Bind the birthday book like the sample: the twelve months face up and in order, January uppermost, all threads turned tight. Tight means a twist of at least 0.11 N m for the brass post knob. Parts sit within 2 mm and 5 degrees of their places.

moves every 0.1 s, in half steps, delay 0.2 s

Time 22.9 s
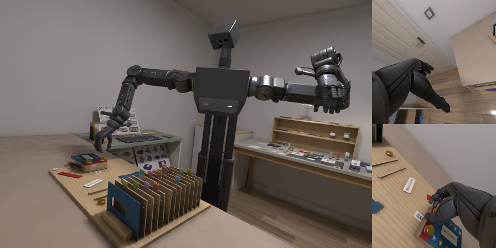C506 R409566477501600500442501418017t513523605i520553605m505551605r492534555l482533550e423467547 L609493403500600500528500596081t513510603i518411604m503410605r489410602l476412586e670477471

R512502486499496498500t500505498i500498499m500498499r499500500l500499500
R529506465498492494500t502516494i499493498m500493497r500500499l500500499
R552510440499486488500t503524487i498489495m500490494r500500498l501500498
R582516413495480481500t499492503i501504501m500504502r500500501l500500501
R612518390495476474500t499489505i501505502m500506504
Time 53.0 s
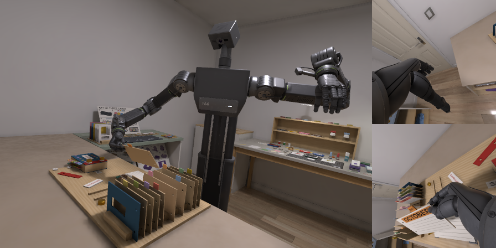C506 R436557466582513445452569446000t512535603i520543605m505544605r491535547l482535542e445510565 L609493403500600500528500596081t513510603i518411604m503410605r489410602l476412586e670476471

R493530518556504464500e437442458
R495532516556504464500
R495534516556504464500
R494536515556502464500
R494536515551502468500
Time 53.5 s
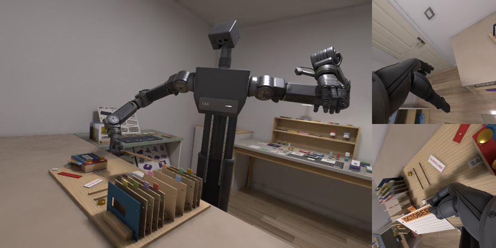C506 R435564469584512448474594480000t512535603i520543605m505544605r491535547l482535542e433499557 L609493403500600500528500596081t513510603i518411604m503410605r489410602l476412586e670476471

R493536513545502473500
R496536511531502484500
R498534507518500491500
R501524504
hold
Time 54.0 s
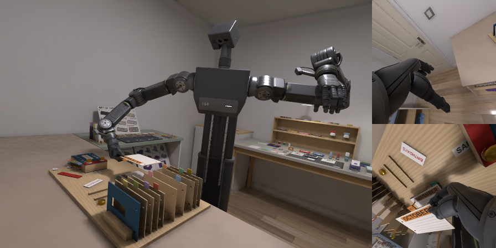C506 R434572471586511450492599508000t512535603i520543605m505544605r491535547l482535542e428500547 L609493403500600500528500596081t513510603i518411604m503410605r489410602l476412586e670476471

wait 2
R501500502
hold
R501502502502502503500
R503504500505502506500t506537474i493477486r500501500
R506508501507504509500
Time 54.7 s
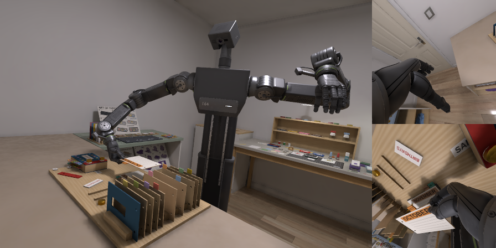C506 R434574471586512450492599509000t512535603i520543605m505544605r491535547l482535542e429502547 L609493403500600500528500596081t513510603i518411604m503410605r489410602l476412586e670476471

R507510499509504511500
R506510501509504511500
R503512500
R501514502
R501516502
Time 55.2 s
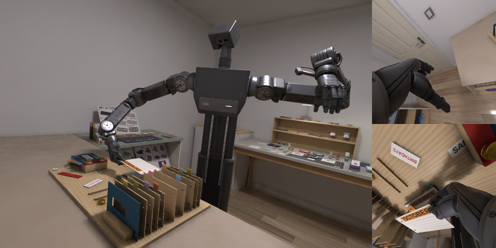C506 R435576471583520449485598515000t512535603i520543605m505544605r491536547l482535542e428499546 L609493403500600500528500596081t513510603i518411604m503410605r489410602l476412586e670476471

R501516502
R501512502
R500510503500498500500
R500508503500494500500
hold
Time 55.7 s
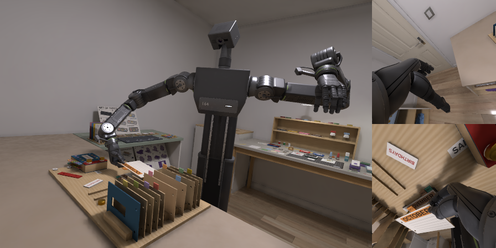C506 R435579471583521449485598515000t512535603i520543605m505544605r491536547l482535542e429502546 L609493403500600500528500596081t513510603i518411604m503410605r489410602l476412586e670476471

R501502502500500500500
R501500502500508500500
R501500502500512500500
R501500502
R501500502500500500500
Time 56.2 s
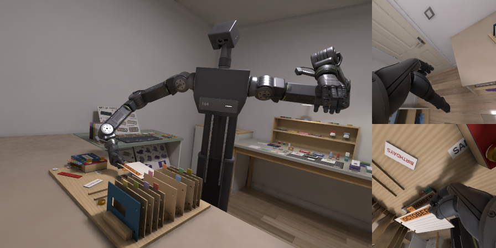C506 R435580471583521448485598516000t512535603i520543605m505544605r491536547l482535542e429503546 L609493403500600500528500596081t513510603i518411604m503410605r489410602l476412586e670476471

R501502502500492500500
R502502499500488500500
R500502500500492500500
R501502502500500500500
R501502504500506500500
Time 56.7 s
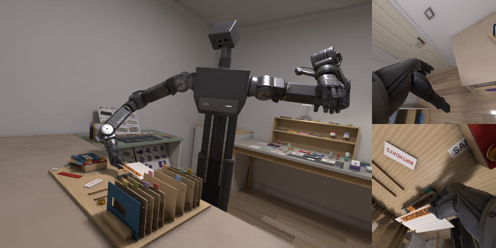C506 R435581471585521451485598515000t512535603i520543605m505544605r491536547l482535542e429504545 L609493403500600500528500596081t513510603i518411604m503410605r489410602l476412586e670476471

hold
hold
hold
R502508499507500509500
R502516499513500517500
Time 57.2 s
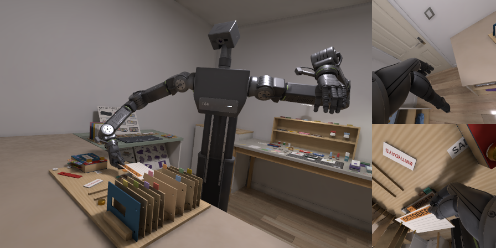C506 R435581471583521449485598516000t512535603i520543605m505544605r491536547l482535542e429504545 L609493403500600500528500596081t513510603i518411604m503410605r489410602l476412586e670476471

R503522498520500525500
R503522498521500524500t504529483i494482490m498483489
R502516499516500518500t501511496i498494498m500494497
R498508501t500499500i500501500m500501500
R498502504t500499500i500501500
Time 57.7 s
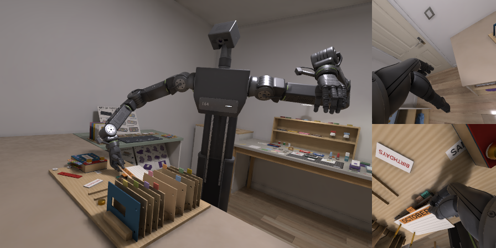C506 R435586471579538452472592527000t512534603i521543605m506545605r491536547l482535542e427502543 L609493403500600500528500596081t513510603i518411604m503410605r489410602l476412586e670476471

R496498508t500501499i500499499m499499499
R488492514497498502500t500501499i500499499m499499499
R478482520492498503500t500498499i500503499m500503499
R476460518483496508500t500497500i500504500
R479436512475494514500i499504500m500503500e471394505
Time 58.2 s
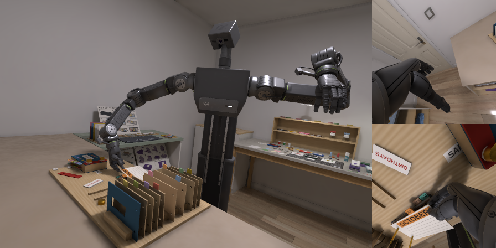C506 R433585472579540453470591527002t512532603i521545605m505547605r491536547l482535542e427499543 L609493403500600500528500596081t513510603i518411604m503410605r489410602l476412586e670476471

R491428495466492519500t500499500r500500501l500499501e467382490
R498434474459488522500t500500501r500500503l500498504e484426502
R501446459452486527500r500499503l500499503e511488537
R496454450446486529500t501500501r500498506l501499505e531544559
R494462444442486533500e539568561
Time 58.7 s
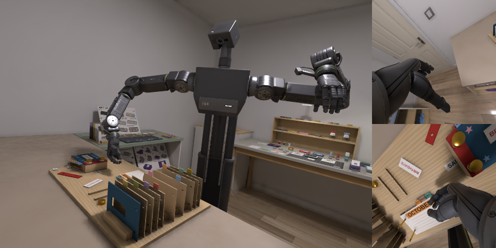C506 R431573470577538448457590503007t512530604i520549605m505549605r491536550l481534545e423483545 L609493403500600500528500596081t513510603i518411604m503410605r489410602l476412586e670476471

R493466439440486534500
R496470432437486533500r500500502l500500501
R497472431437486533500l500500501
R501478426437486533500l500500501
R509482420439486532500
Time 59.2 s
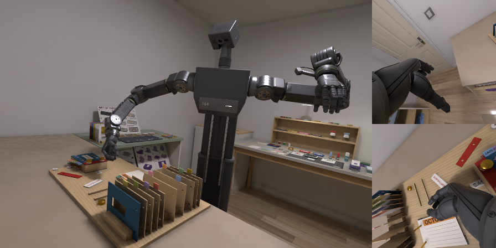C506 R429565457574533441439570463007t513530604i520549605m505549605r492534555l482533549e431499555 L609493403500600500528500596081t513510603i518411604m503410605r489410602l476412586e670476471

R520490408440486534500
R536500396442486533500
R550512382442486533500
R565522371445486530500t500499500
R572526368450488526500
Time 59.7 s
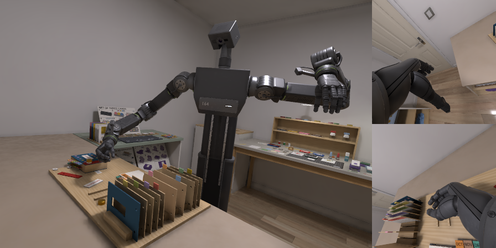C506 R432564438574525437432532434007t513530604i520549605m505549605r492534555l482533550e447526546 L609493403500600500528500596081t513510603i518411604m503410605r489410602l476412586e670476471

R577526377459490522500
R576522396468492517500
R570518418
R560512441
R539506465497498502500
